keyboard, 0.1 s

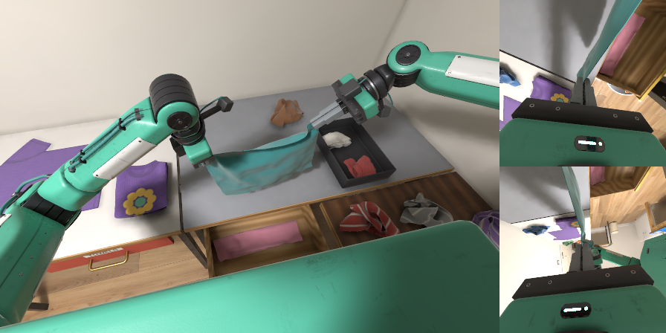R 166 368 400, -78 60 -18, 24 1 -97, 2. L -116 434 335, 5 98 18, 44 14 -89, 2. Base. Head -12 54. Camera 1507, 0 81 59, 100 0 0

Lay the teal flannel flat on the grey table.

R> f5 s4 L> a2 r5 s5 k2 e2 j2
